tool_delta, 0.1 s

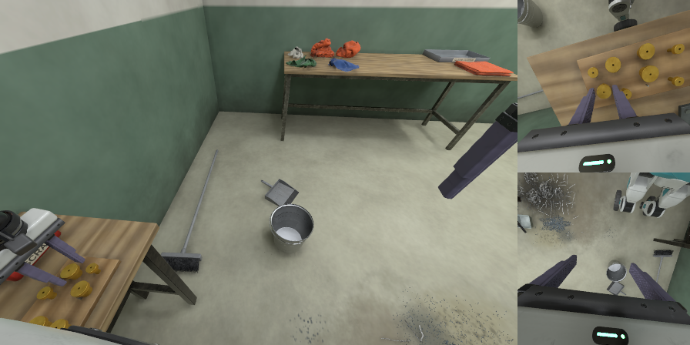R 361 222 180, 0 100 0, -98 0 21, 128. L -468 498 170, 0 100 0, -20 0 -98, 42. Base. Camera 547, 0 70 72, 100 0 0

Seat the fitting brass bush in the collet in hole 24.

R500500500 L500500500500500500458
